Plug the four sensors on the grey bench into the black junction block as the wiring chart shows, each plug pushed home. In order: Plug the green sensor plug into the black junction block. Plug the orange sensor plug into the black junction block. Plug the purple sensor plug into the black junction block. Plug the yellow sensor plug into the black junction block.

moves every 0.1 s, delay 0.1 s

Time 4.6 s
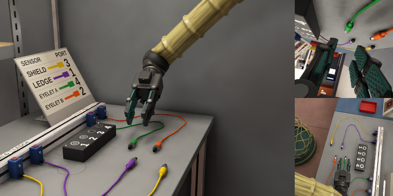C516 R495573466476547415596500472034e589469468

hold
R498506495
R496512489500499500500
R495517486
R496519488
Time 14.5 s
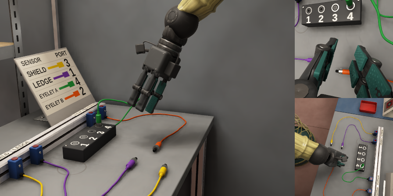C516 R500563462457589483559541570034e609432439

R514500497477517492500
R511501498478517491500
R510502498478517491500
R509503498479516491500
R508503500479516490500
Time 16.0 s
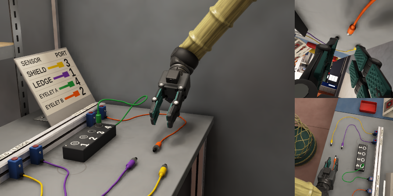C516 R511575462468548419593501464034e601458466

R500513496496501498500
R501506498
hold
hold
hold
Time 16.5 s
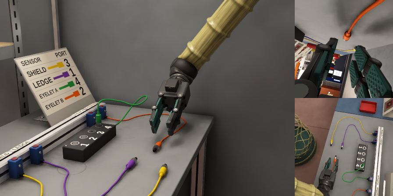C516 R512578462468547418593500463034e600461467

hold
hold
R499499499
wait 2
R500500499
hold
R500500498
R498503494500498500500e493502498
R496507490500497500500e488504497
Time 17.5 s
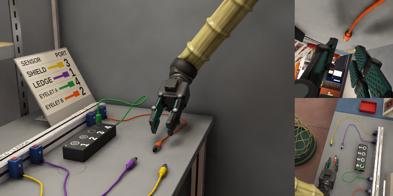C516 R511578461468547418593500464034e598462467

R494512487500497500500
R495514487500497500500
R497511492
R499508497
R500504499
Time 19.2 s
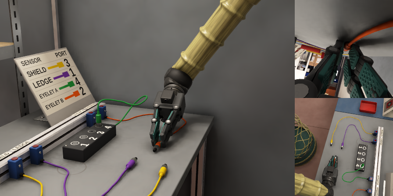C516 R508582456471547416595501468013e594465467

R496476498509502505500
R496476496517501509500
R491476496522497512500
R487476496525492512500
R485478496526489512500e501468464
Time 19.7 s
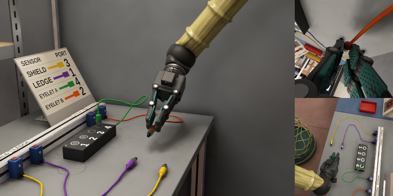C516 R505570454465565433593526476013e601448455

R484480496525489512500
R482482496525489511500
R481484497525488511500
R478486497525487511500
R476487497525487511500
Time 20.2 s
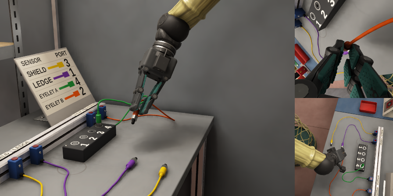C516 R494561452460583460586549516013e601435438

R473489498525486510500
R471492498524485509500
R471496497524485507500
R473499498525484505500
R476501498525483503500
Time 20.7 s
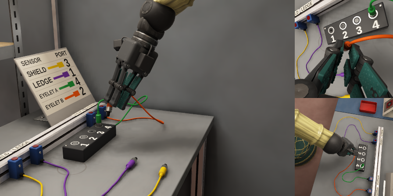C516 R479557451455588488567543561013e593432424

R478504497524483502500
R479508497523482500500
R481510497523482498500
R484512497520484497500
R488514497516487497500
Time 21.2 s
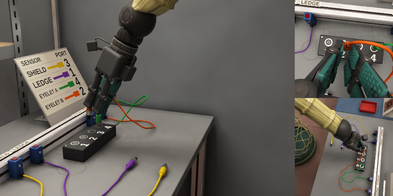C516 R468562450456589512539506592013e579434407

R493518499510492498500
R496518501
R498512501
hold
hold
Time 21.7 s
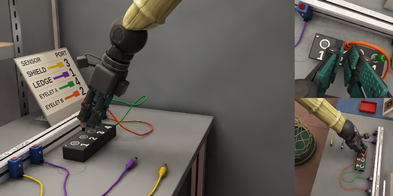C516 R466568450456589516535500594013e573437404

hold
hold
R499504500500500499500
R499508499
R499508499
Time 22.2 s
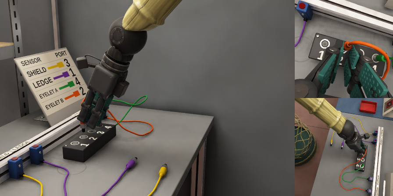C516 R466570450457589516535500594013e572438404

R499506500
R500504500
R500504500
R500505500
R500505500
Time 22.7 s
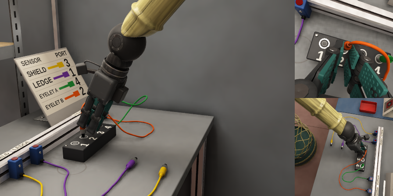C516 R465573450457589516535500594013e570440405

R500504499
hold
hold
hold
R500506500499500499500
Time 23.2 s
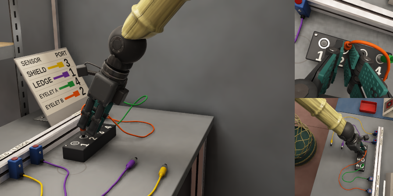C516 R465574450457589516535500594013e570440405

R500509500499500498500
R500512499499500497500
R500514499499500496500
R500515499
R500512500
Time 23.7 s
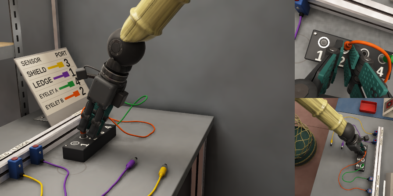C516 R465576450458589516535500594013e569441405

R500508500499500498500
R500504500499500498500
R500501500500500499500
R500499500500500500500
hold
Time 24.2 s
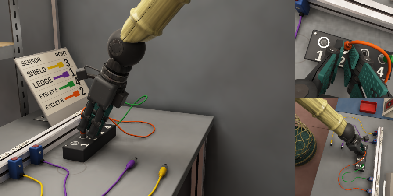C516 R465576450458589516535500594013e569441405

hold
R500499500500500501512
hold
hold
hold
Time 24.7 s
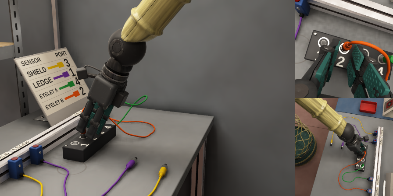C516 R465575450457589515535500594025e570441406

R502496498
R507488497
R513479494500500500509
R517471490
R522466487503497497500
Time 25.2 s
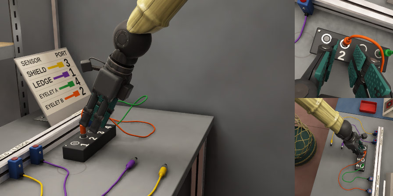C516 R470567447457589516535500594034e576434402

R525464484506492493500
R525467482508487489500
R522473483510483486500e513487463
R516482487510483486500
R510489491507486489500
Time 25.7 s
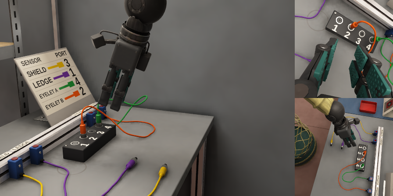C516 R483551439470593521509481598034e586425385

R506495495504491493500
R503498499502496497500
hold
hold
hold
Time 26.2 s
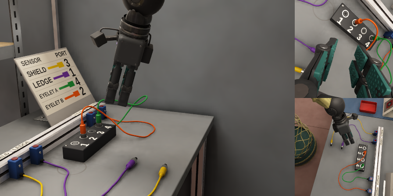C516 R484550438474594523500477597034e587425383

R501501499500499499500
R502503497500498497500
R503508494501496495500e496503502
R505515490501493492500e493505504
R509520487502490487500e489507505
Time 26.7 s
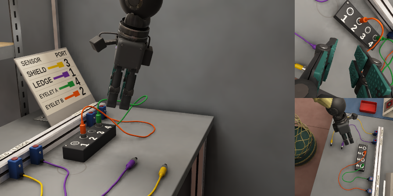C516 R486554435480595522492476597034e585426383

R512523485503488484500e486509506
R514525484504486481500e484511507
R516525485505484479500e482513507
R517524486506482477500e480514508
R516521488507481476500e479515509
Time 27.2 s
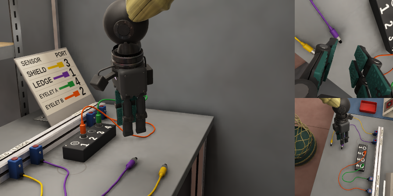C516 R495568426511595530452478585034e576432387

R514518491509481476500e478517509
R511514494511481477500e478519509
R507510496512481478500e478519508
R502505497513481480500e479519507
R497502497513482482500e480519507
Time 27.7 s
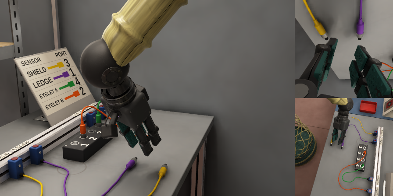C516 R499574424530578555421488560034e565442392

R493500497513483484500e481519507
R490498497513485486500e482518506
R489496496513487489500e484517504
R488495496511488492500e487514503
R489495496509490494500e490512503
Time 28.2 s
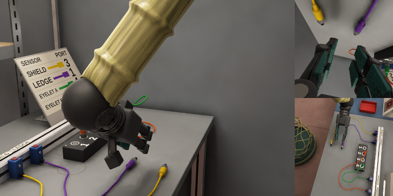C516 R493572422527554580406498533034e556451395

R491496496508493495500e492510502
R494497497506495497500e494507501
R496498498503497499500e497503500
Re498502500
hold
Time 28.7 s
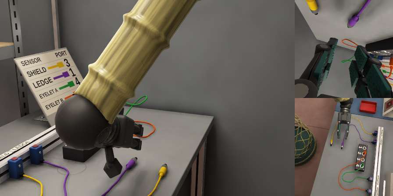C516 R491571421524547585404500527034e554454396

hold
hold
R500508503500503500500
R500517507500505500500
R500524508500506500500
